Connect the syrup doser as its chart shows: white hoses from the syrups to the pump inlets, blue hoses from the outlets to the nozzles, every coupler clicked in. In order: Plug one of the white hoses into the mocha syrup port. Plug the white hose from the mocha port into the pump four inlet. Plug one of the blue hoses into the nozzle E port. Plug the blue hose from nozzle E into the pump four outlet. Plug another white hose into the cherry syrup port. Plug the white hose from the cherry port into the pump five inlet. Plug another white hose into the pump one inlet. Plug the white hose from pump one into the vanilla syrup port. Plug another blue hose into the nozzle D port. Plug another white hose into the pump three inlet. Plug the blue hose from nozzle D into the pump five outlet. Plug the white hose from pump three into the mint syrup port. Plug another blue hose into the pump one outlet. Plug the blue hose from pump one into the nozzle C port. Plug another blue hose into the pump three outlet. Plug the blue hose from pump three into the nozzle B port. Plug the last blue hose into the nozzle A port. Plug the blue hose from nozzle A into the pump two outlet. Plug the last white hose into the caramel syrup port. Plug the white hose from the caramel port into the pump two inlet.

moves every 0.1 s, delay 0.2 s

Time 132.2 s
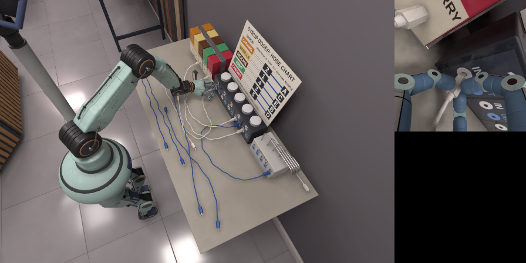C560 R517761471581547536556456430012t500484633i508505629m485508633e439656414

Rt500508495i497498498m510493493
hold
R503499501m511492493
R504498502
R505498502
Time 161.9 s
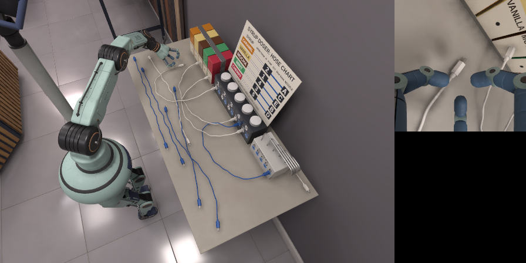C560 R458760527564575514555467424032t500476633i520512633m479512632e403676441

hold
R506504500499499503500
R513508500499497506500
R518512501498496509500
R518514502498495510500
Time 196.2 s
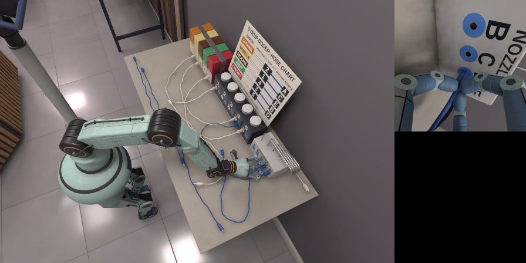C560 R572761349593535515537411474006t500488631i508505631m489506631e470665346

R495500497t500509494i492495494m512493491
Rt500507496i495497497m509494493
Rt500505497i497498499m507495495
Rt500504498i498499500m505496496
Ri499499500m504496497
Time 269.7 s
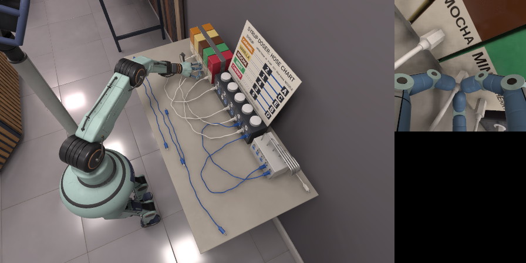C560 R499760507582543538556454430010t500484631i509505630m488505630e425678421

R514504503m523488481
R509503501
R504502500
R500501499
R498501498
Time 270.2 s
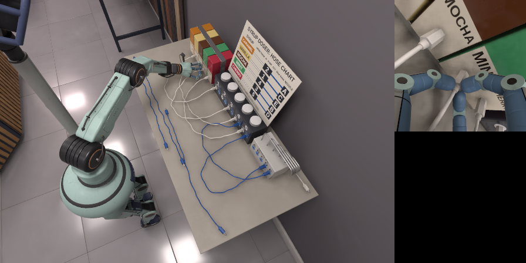C560 R498761507582542538555455430010t500484632i509504630m488505631e425678421

hold
Rt500516488i482490484m520489481
Rt500514489i484491487m519490483
Rt500513490i485492489m517490485
R499500500t500512491i487493490m516491486
R499500500i488493491
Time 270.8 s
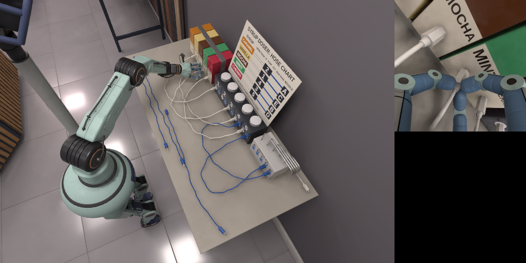C560 R498761507583542537555455430009t500485633i509504630m489506633e425677421

R500500500t500511492i488494492m515492487
R502500500i489494493m514492488
R505500501
R509500502t500510492
R512499503i490495494
R515498504
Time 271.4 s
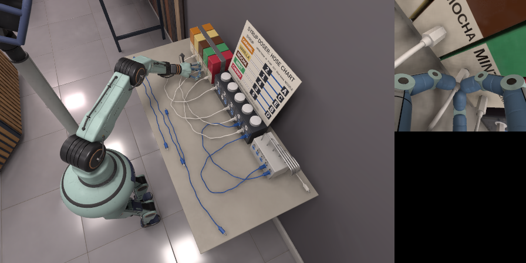C560 R498761507583542537555455430009t500485633i508504630m489505632e425678421

R516498505t500513492i487493491m516492488
R516498505t500516490i484492488m520491485
Rt500519488i481490485m523489482
R516501504t500519487i480490484m523489481
R516503504
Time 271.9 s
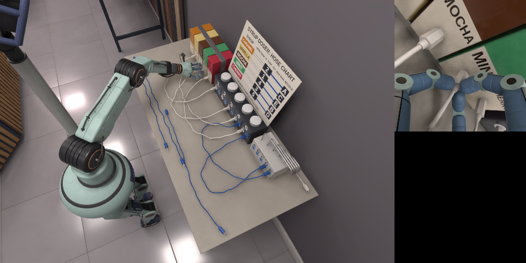C560 R499760507582543538556455430010t500483632i508504629m488505630e425678421

R515504504
R512503502
R506502500
R502501499
R499501498
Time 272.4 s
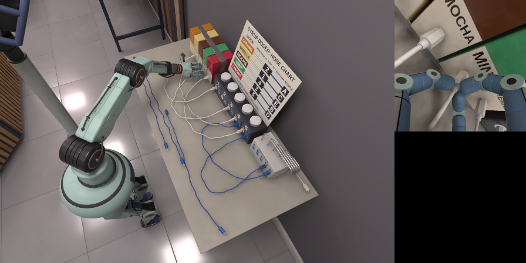C560 R499761507582542538556455430010t500483632i508504628m488505631e426678421

R498501498
Rt500517488i482490485m521489481
Rt500515489i484491487m519490482
Rt500513490i486492489m517490484
Rt500512491i487493490m516491485
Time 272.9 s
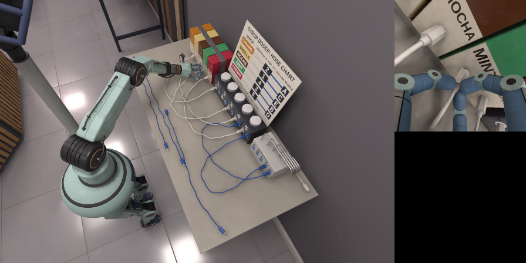C560 R498761506583542537555455430009t500485633i508504630m489506633e425677421

Rt500511492i488493492m515492487
Ri489494492
R499499500i489494493m514492488
Rt500510493i490494493
hold
R499500500
hold
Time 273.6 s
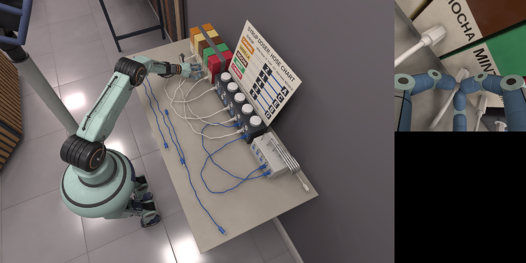C560 R498761506583542537555455430009t500484633i508504630m489506633e425677421

Rm513493488
R501500501i491495494
R503499501t500509493
R507499501
R510499502
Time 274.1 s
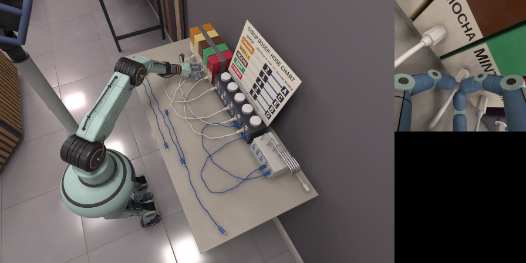C560 R498761507583542537555455430009t500484633i508504630m489505633e425677421

R514499504t500511492i489494493m515492487
R516498505t500513491i487493491m517491485
R517498505t500516490i484492489m520491485
R517498505t500519488i482491486m523490482
R517500504t500519487i481490484m524489481
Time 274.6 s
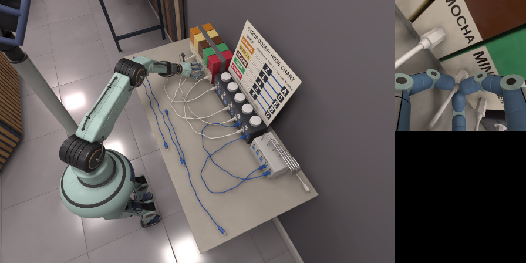C560 R498761507582543538556455430010t500483632i508503628m488504631e425678421

R517503504t500520487
R516504504
Ri481490485
R517501504
R517499504
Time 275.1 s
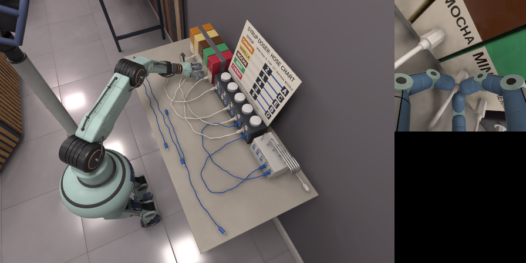C560 R499761507582543538556455431010t500483631i508504628m487505630e426679421

R517499505
R517501506
R517502505
R517503505
R518503504
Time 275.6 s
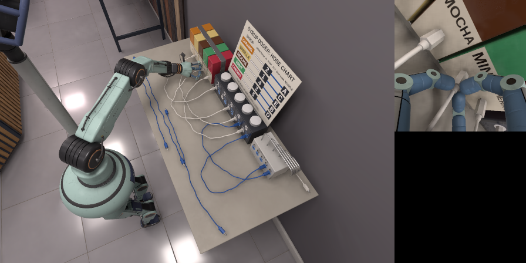C560 R499761508582543538556455431010t500483631i508504628m487505630e426679421

R518502503
R518501502
R518500502
R518499503
R516499504
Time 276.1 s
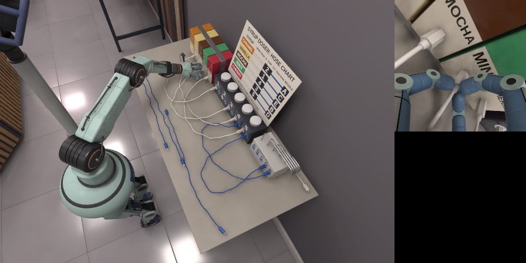C560 R499761507582543538556455431010t500483631i508504628m487505630e426678421

R510500502
R504501499
R500502498
R498502497
R499501498t500517487i482490485m522489480
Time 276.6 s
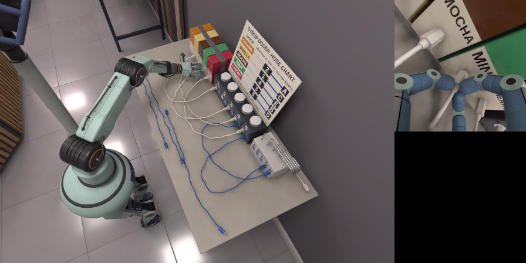C560 R498760507582543538556455430009t500484632i508504629m488505631e425677421

Rt500515488i485491487m520489481
R500499500t500513490i487492490m517490484
Rt500512491i488493491m516491485
Rt500511492i490494493m515492487
Rt500510492m514492487
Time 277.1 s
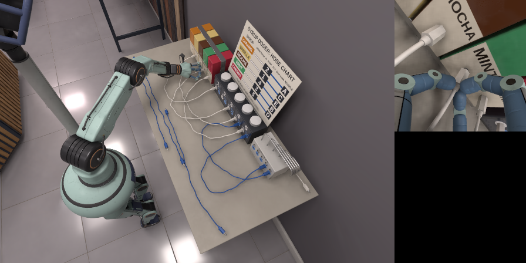C560 R498761506583542537555455430008t500485633i508504629m489506633e425677421

R499499500t500505496i495497497m508496494
Rt500501500i499500500m501500500
Rt500498500i502501500m498501500
Rt500496500i504502500m496502500
R500500500
R499501500t500499500i505503502m497502500
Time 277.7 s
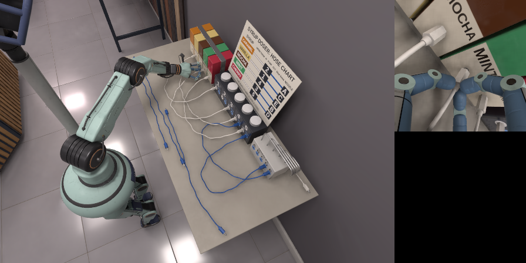C560 R497761506583542537555455430010t500484633i508504629m488506633e425677421

R498501500
R498501500t500501499i503502502m500501499
R499501500t500507499i498499502m506498499
Rm505498499
R501500501i497498501m505498500
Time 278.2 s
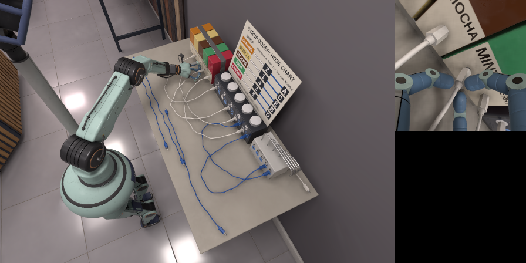C560 R497761506583542537555455430018t500482633i514508631m485508633e424677421

R502499501t500501499i497499498m502498498
R503498501t500505497i492496495m507496495
R504498501t500506496i491495493m509495493
R506498501
R510499502t500506496i491495493m510495494
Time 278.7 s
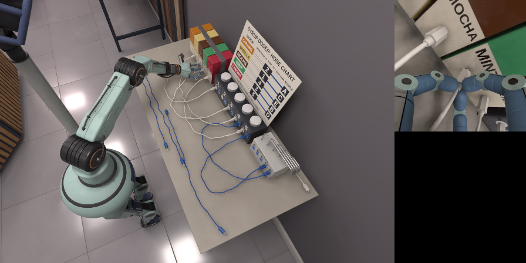C560 R497761507583542537555455430007t500488631i510506631m490505631e424677421

R513500503t500507496i490494493m511494493
R516500505t500509495i488493491m513493491
R517499506t500511494i486492489m515492490
R518498505t500512494i485491488m517491489
R517499505t500514492i483490485m519490486
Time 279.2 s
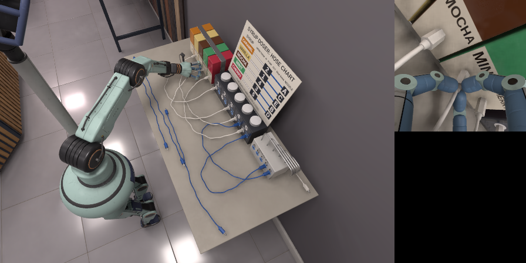C560 R498760507582542538555455430007t500488630i509505630m489505629e425678421

R517502505t500515491i481489484m521489485
R517503505t500516490i481489483m522489484
R517504504i480489483
R516503504
R515500504m522489483
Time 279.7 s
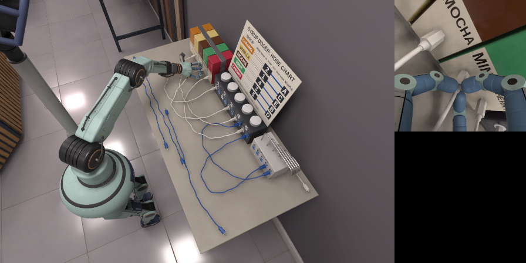C560 R499761508582542538555454430007t500488630i509505630m489505629e425679421

R515499504
R515499505
R514501505
R514502505
R515502504
R515502503t500516491i481489484m521489484
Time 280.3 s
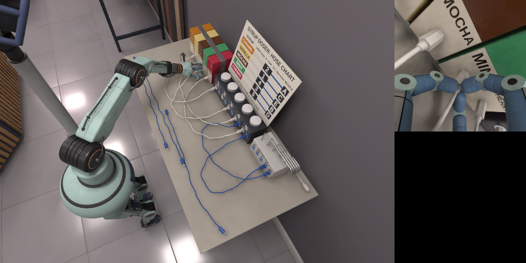C560 R499761508582542538555454430007t500488630i509505630m489505629e426679421

R516502502
R516500502
hold
R515499504
R511499503
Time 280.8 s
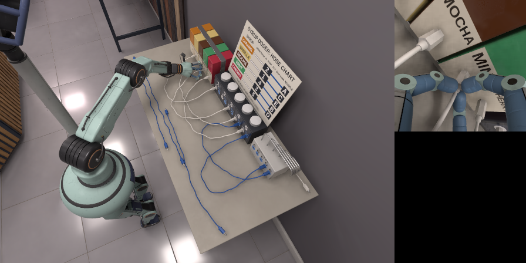C560 R499761508582542538555454430007t500488630i509505630m489505629e426679421

R504500500
R499501498
R496502497
R496501498t500513491i484491486m519490485
Rt500511492i487492490m516491487
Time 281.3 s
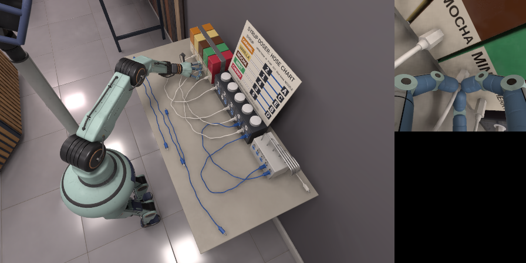C560 R499760507583542538555455430006t500488631i509505631m489505631e425678421

R498499499t500509494i493496496m513493491
Rt500507496i496498499m510494493
Rt500505497i498499500m508495495
Rt500504497i499499500m506496495
R499500500t500497499i506503502m499500497
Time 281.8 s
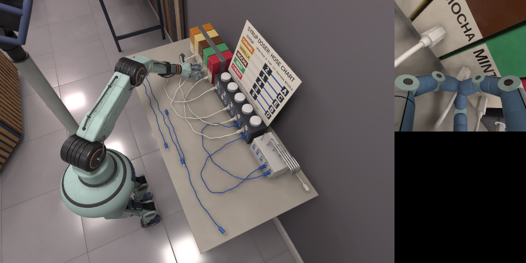C560 R498761507583542537555455430002t500489633i505503629m491506633e425677421

R498496500t500489500i513507503m491504499
R495490498t500487500i515509503m488506499
R490484492m489506501
R486482484
R482483474499497501500m498501501
